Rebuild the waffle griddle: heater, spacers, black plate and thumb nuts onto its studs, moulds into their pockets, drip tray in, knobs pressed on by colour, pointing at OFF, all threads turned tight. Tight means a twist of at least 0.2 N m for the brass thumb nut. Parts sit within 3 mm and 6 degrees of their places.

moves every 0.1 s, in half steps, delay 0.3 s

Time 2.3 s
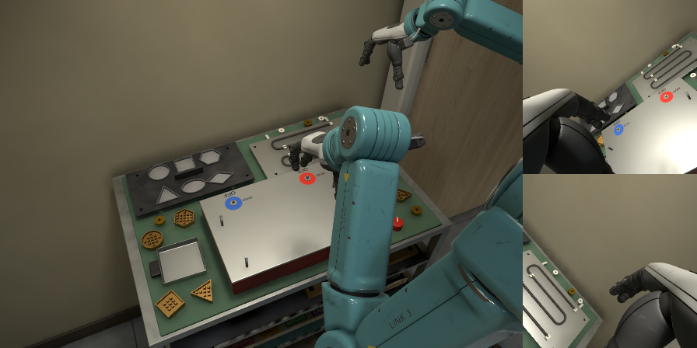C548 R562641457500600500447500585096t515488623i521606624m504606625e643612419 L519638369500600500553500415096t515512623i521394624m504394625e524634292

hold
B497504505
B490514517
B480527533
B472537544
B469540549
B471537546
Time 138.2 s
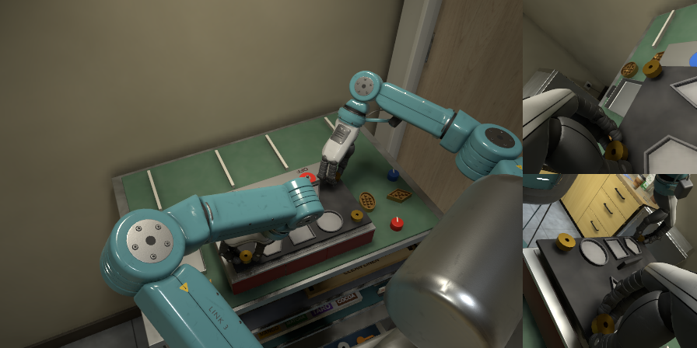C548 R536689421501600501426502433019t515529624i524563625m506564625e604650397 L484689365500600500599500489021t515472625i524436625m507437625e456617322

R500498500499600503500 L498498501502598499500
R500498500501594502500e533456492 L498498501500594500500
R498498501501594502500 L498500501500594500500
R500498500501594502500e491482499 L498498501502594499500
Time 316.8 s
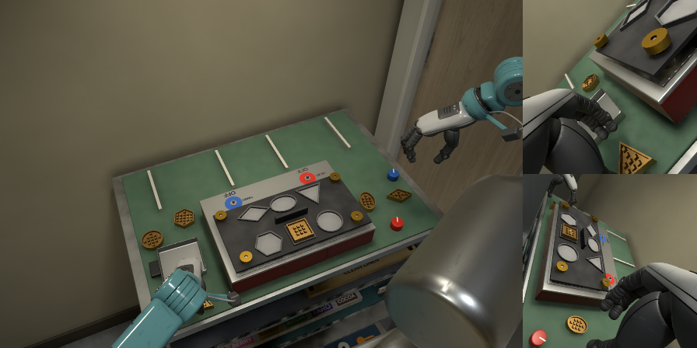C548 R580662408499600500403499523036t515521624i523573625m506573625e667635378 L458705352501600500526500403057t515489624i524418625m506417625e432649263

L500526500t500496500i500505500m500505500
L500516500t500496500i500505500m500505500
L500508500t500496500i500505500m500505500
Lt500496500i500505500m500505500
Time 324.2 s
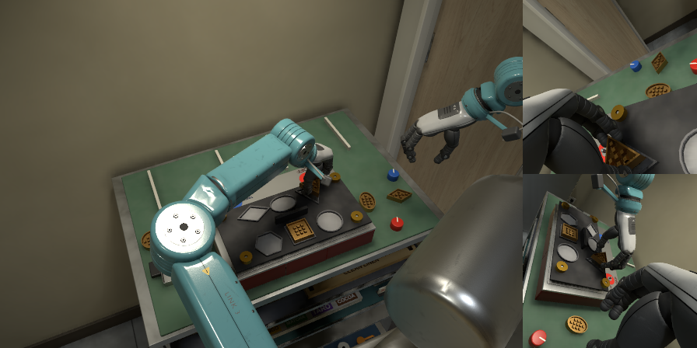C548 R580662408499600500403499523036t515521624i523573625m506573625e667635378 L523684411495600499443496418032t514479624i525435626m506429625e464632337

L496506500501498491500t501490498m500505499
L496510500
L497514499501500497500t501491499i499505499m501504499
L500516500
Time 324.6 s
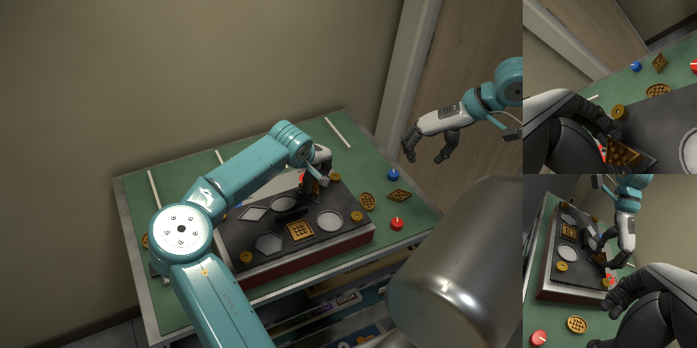C548 R580662408499600500403499523036t515521624i523573625m506573625e667635378 L522685411497600499443498418031t514478624i524435625m506430625e463633336

L500514500499500498500t501492499
Lm500503499
Lt501494499i499504499m500502499
Lt501495499i499503499
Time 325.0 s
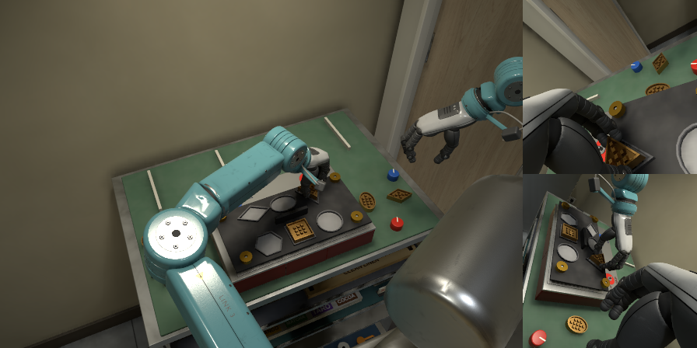C548 R580662408499600500403499523036t515521624i523573625m506573625e667635378 L522687411500600500443500418031t514478625i524435626m506430625e462635336

hold
Rt500499501i500501501m500499500
Rt500492502i499510502m499491496 Lt501495499m501502500
Rt500480502i496521502m499479480
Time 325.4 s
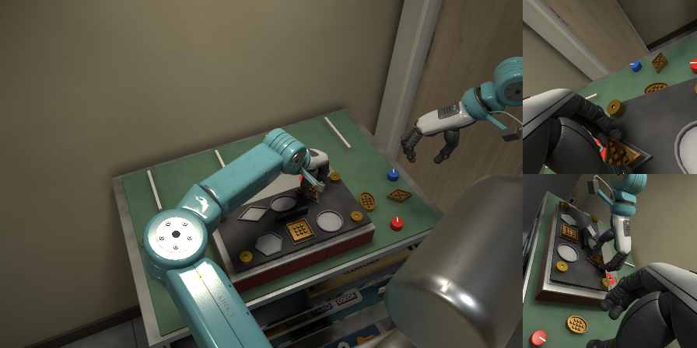C548 R580662408499600500403499523036t515521624i523573625m506573625e667635378 L522688411500600500443500418031t514478625i524435626m506429625e461636336

Rt500472499i495526499m499473461
Rt500474497i494523496m500481456
Ri498514497m500492471
Ri497507498m501498487
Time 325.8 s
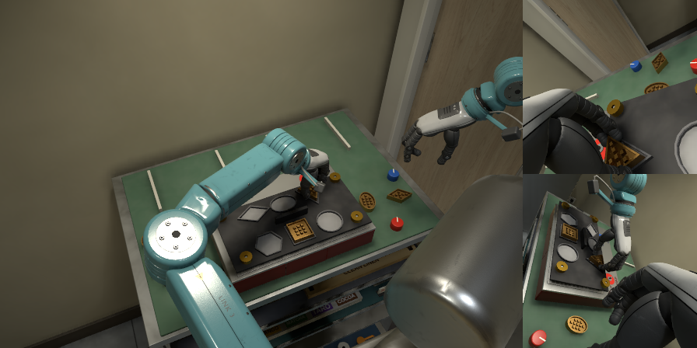C548 R580662408499600500403499523048t515509626i521588628m506557613e667635378 L522688411500600500443500418032t514479624i524435626m506429625e461636336

Rm501500495
hold
Lt501493499i499504499m500503499
R501506502500504500500t500510502i499495502 L500502500t501497500i500502500m500502500
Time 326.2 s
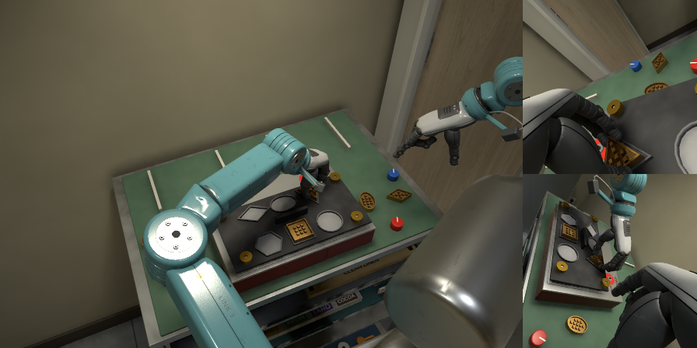C548 R580662408499600500403499523071t515488623i517606624m506543576e667635378 L522688411500600500443500418032t514479624i524435626m506429625e461636336

R501518508500510500500t500515502i499489502 Lt500501500i500499500m500500501
R501536515500518500500t500515501i499489501 L500504500m500499500
R500552522500526500500t500510499i500488500 Lt500502500i500498500m500498500
R499562526500532500500t500508500i500489500 L500492500t500502500i500497500m500497500
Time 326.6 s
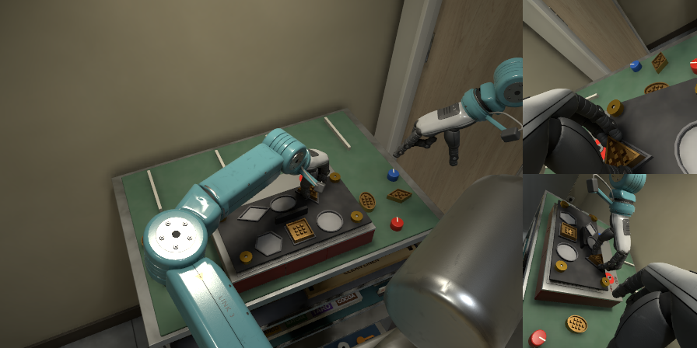C548 R580663409499600500403499525066t515492624i515604624m506544574e667636378 L522688411501600500443500418032t514479625i525435626m506429625e461636336

R500568528500536500500t500505500i500488500 L500472500t500503500i500496500m500496500e506478498
R502570527500536500500t500507500i500495500 L490452495500504500500t500504500i499489500m501493500e499474492
R502570527500536500500t500504500i500496500 L473446485501508502500t501502500i499491500m501495500
R500570528500536500500i500497500 L454452475500508500500m500498500
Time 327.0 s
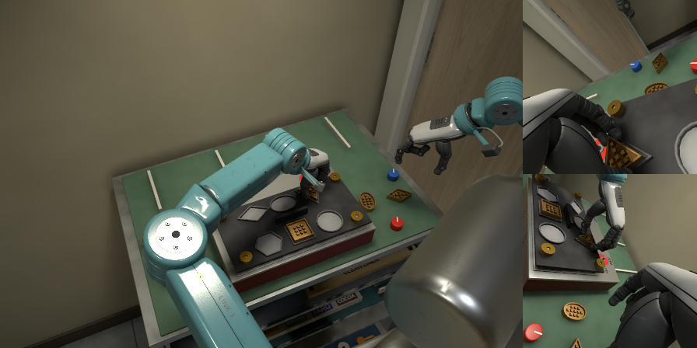C548 R580674413500600500410500543044t515507624i515588625m506544574e668639378 L522687411501600500443500418037t514481625i525432626m506427626e461636336

R499570530500538500500t500502500i500496500 L440464467500508500500
R500568528500536500500t501515498i501484498m500500498 L427470461500508500500
R499564526502534499500t501500500i500499500m500499500e486508514 L416470455498510501500m500501500
R501556519502526499500t500499500 L408470450498510501500
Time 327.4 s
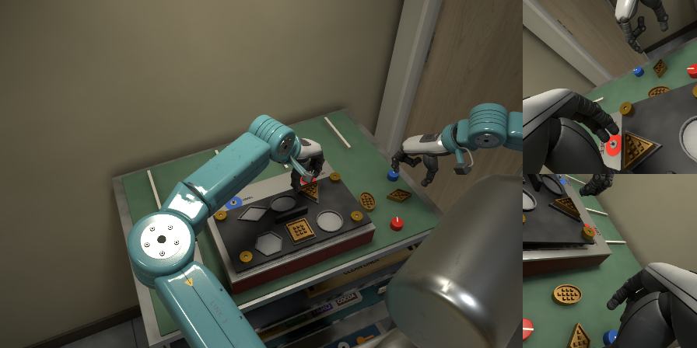C548 R580689419500600500425500566037t515511625i515582625m506544574e668642379 L515677407500600500439500421046t515484625i524423626m506422626e458631332

R500544511500516500500m500500501 L405468447500512500500
R502532506 L405470447500512500500
L405470448498510501500e465504441
R500502500i500501500 L405468448498510501500e471498440
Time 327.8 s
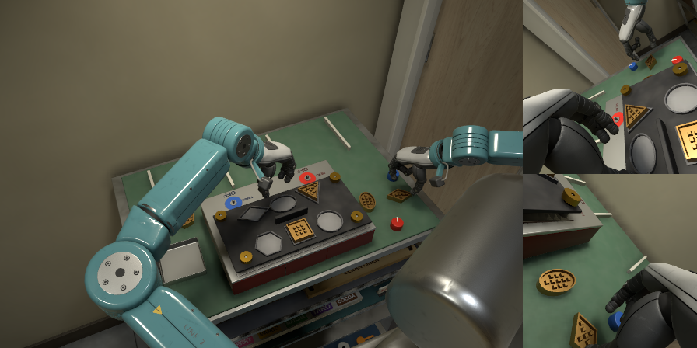C548 R580702424500600500440500580031t515514624i515578625m506543574e664644382 L497670397500600500434500425046t515484625i524423626m506423626e447632320

L405468448498512501500
L410468451498512501500
L418474454498510501500
L427480461498508501500
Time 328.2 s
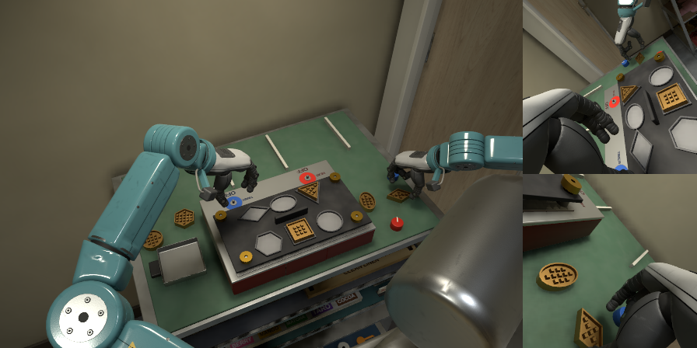C548 R581704425500600499442501581034t515513624i515580625m506544574e664646382 L477664386500600501428501431046t515484625i524423626m506423626e439634307

L438488466500506500500
L451502474500506500500
L466518483498506501500
L481522490499506503500
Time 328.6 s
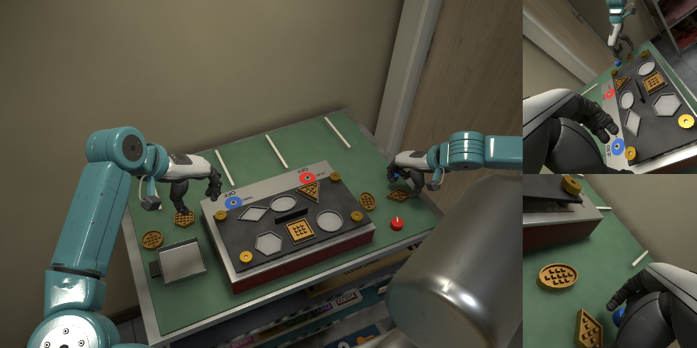C548 R580704424500600500442500581034t515513624i515580625m506544574e664646382 L460659376500600500423500436046t515484625i524423626m506423626e436635298

hold
hold
L501500502
hold
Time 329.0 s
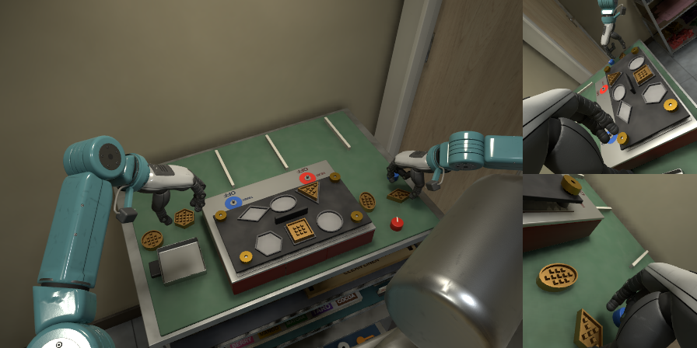C548 R580704425500600499442501581034t515513624i515580625m506544574e664646382 L454662373500600500420500440046t515484625i524423626m506423626e434638295

R500508500t500505500i500495500
R500522500503500501500
R503532501t500505500i500495500
R503530501t500504500i500495500
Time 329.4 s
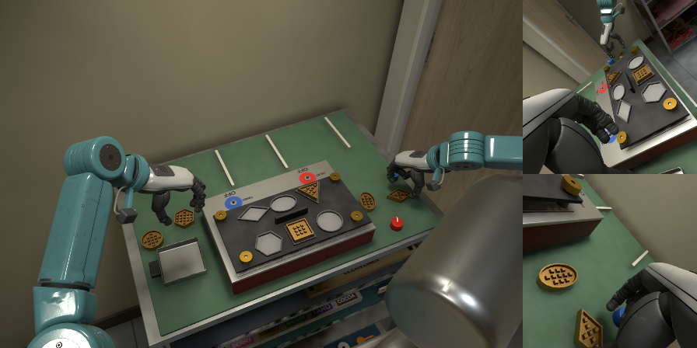C548 R580704425500600500442500581034t515513624i515580625m506544574e664646382 L454662373499600500420500440046t515484625i524423626m506423626e434638295

R500522500t500504500i500495500
R500512500t500504500i500495500
R500506500t500504500i500495500
Rt500504500i500495500
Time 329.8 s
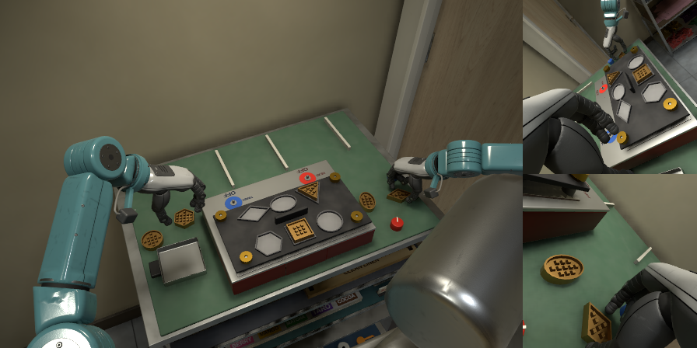C548 R581710425500600501442499581025t515519624i515574625m506544574e664648382 L454662373499600500420500439046t515484625i524423626m506423626e434638295

Rt500504500i500495500
Rt500501500i500498500
Rt500505499i501495499m500500499
Rt500509498i501491498m500500497
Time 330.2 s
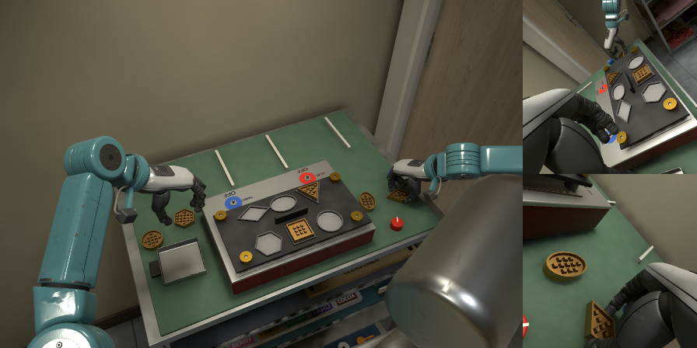C548 R581711425500600501442499581019t515523625i515569626m506544574e664649383 L454662373499600500420500439046t515484625i524423626m506423626e434638295

Rt500511497i501490497
R500490500t501512497i501488497m500500497
R500472500m500500497
R498446501m500500497e503474497
R497422499500496500500t501511498m500500497 Le500492500
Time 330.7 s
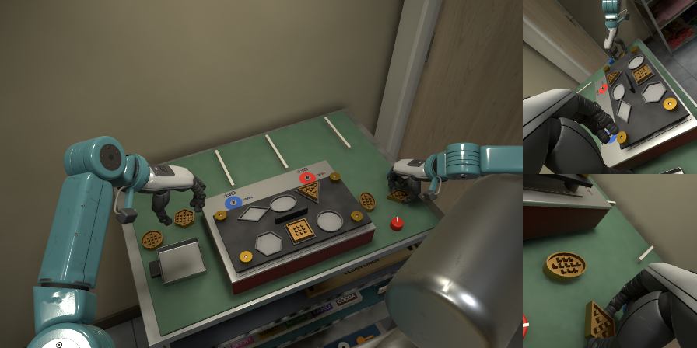C548 R581711425500600501442499581017t515524624i515568626m507544572e664649383 L454662373499600500420500439046t515484625i524423626m506423626e434638295

R483412494500492500500
R458416486500490500500m500500497
R433436481499490498500
R413460475499492498500
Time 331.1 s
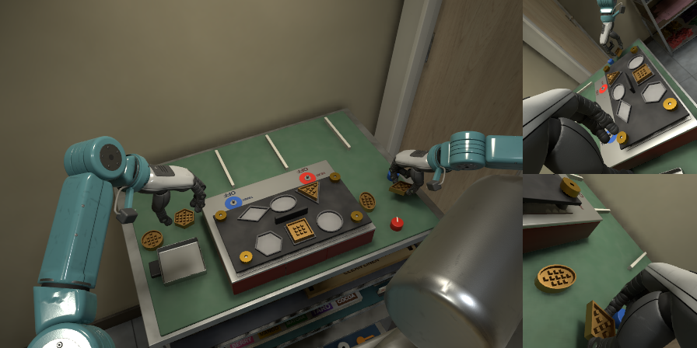C548 R580701425500600501441499581017t515524624i515568625m507544568e664645382 L454662373499600500420500440046t515484625i524423626m506423626e434637295

R403478471498492501500m500500497e423470538
R398486468498492501500e415474537
R398486468500492500500e411478532
R399488470500492500500e409482526
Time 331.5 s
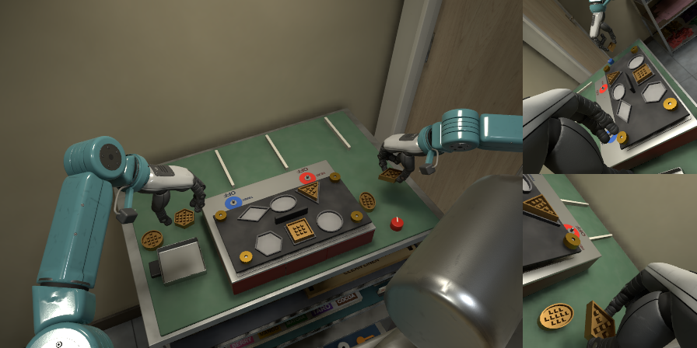C548 R568687421500600501436500577017t515524624i515568625m507544565e655638387 L454662373499600500420500439046t515484625i524423626m506423626e434637295

R401486470501492502500e406480519
R402488467501492502500e411482513
R401486470501492502500e406482506
R401486470500492500500
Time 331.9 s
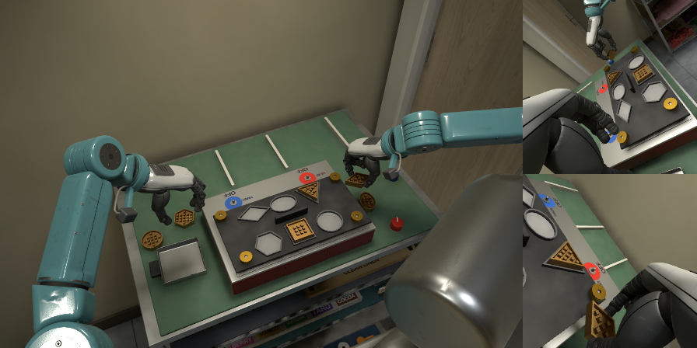C548 R546684414500600500431500573017t515524624i515568625m507544563e637633394 L454661373499600500420500439046t515484625i524423626m506423626e434636295

R401484470500492500500
R401488470500492500500
R401488470501492502500
R402486469501492502500e410494477
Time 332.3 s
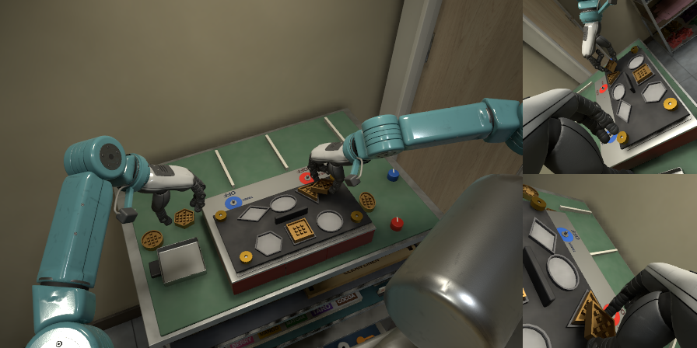C548 R525682408500600500427500569017t515524624i515568625m507544563e617629395 L454661373499600500420500439046t515484625i524423626m506423626e434637295

R410486472501492502500
R425490477501494502500
R437500481501494502500
R444512483500494500500
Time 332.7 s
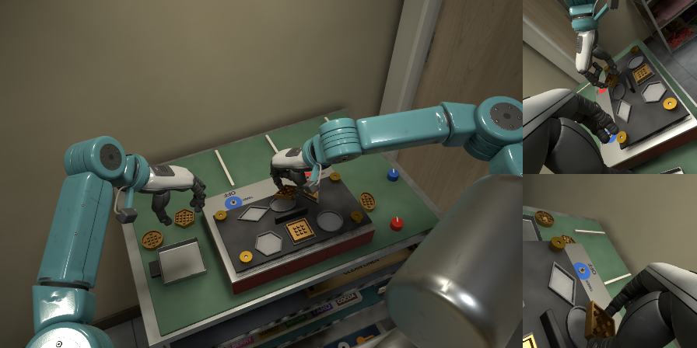C548 R504679401501600500423501564017t515524624i515568625m507544563e596629392 L454662373499600500420500439046t515484625i524423626m506423626e434637295

R458524486500494500500e462532489
R478532493e483536500
R494528500501498502500
hold
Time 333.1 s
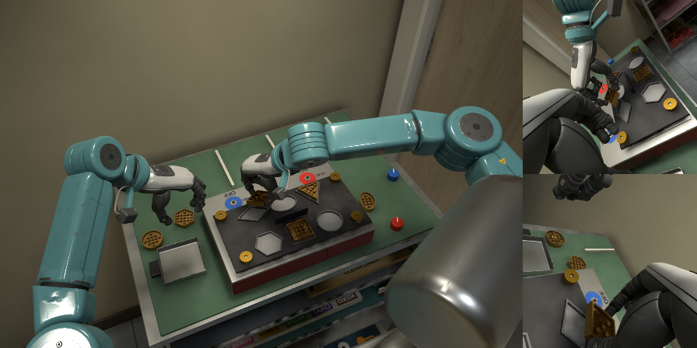C548 R490679396500600500420501561017t515524624i515568625m507544563e583631387 L454661373499600500420500439046t515484625i524423626m506423626e434637295

R500504500
hold
hold
R502508499
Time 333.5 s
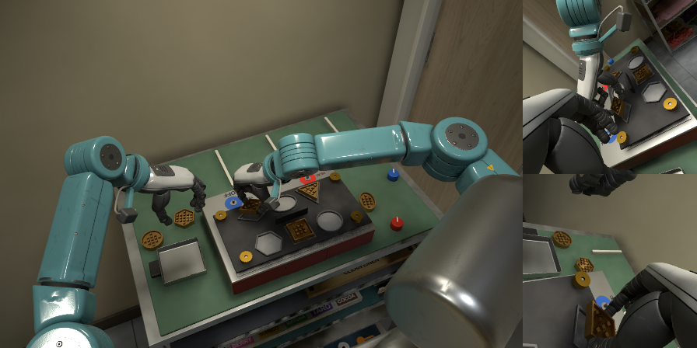C548 R487684396500600500419500559017t515524624i515568625m507544563e580636387 L454662373499600500420500439046t515484625i524423626m506423626e434637295

R502516499e500518504
R502522499e500526506
R500520500e500524504
R500512500
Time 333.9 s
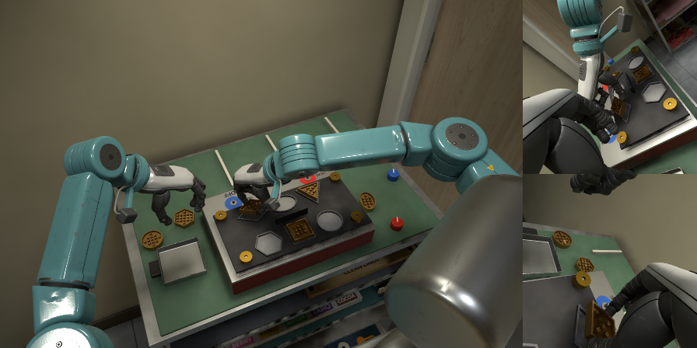C548 R487685395500600500419500559017t515524624i515568625m507544563e580636387 L454662373499600500420500439046t515484625i524423626m506423626e434637295

hold
hold
hold
R500502500t500509498i501492498m500501500
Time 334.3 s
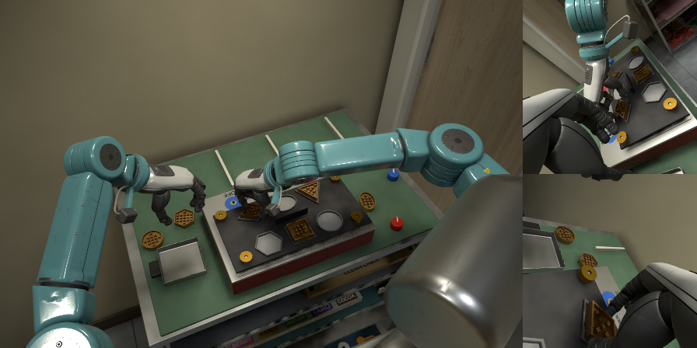C548 R487688396500600500419500559017t515524624i515568625m507544563e580641388 L454662373499600500420500439046t515484625i524423626m506423626e434637295

Rt500503500i500497500
R500502500t500499500i500501500m500499500
R500498500t500499500i500501500m500499500
R500482500t500498500i500502500
R502462499500496500500t500498500i500502500
R517456504500490500500t500494500i500507500m500500502
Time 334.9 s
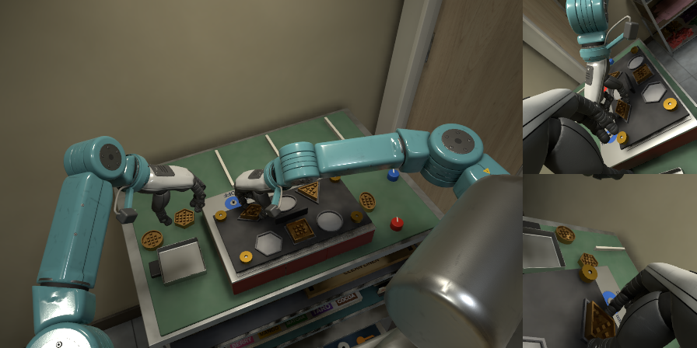C548 R487689395500600500419500559019t515523625i514568626m507545563e580641388 L454662373499600500420500439046t515484625i524423626m506423626e434637295

R535462512500484500500t500490500i500511500m500500506
R550476519500484500500t500491500i500511500m500500508
R559490520500486500500m500499507
R571500524500486500500m499500505
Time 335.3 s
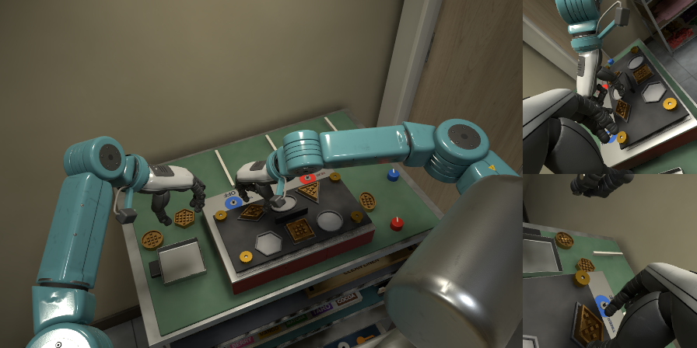C548 R490682396500600500416500555025t515519624i514573626m507544564e582638388 L454662373499600500420500439046t515484625i524423626m506423626e434637295

R584504528499482498500m499500503e589504526
R594506533499480498500m500501502
R601506534500478500500
R603506535500478500500m500500501
